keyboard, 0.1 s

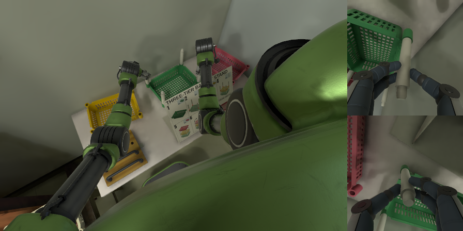R 164 736 634, -2 100 -3, -40 -4 -92, 10, tips 0 -13 143, 12 14 145, -12 14 145. L -172 741 613, 36 84 41, -78 3 62, 12, tips 0 14 143, 12 -15 146, -12 -15 146. Base. Camera 905, 0 91 42, 100 0 0

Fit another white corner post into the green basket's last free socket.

R> r1 w1 x10 thumb 0 -13 8 index 0 12 5 middle 0 12 6 L> r2 x12 thumb 0 13 8 index 0 -12 6 middle 0 -11 6
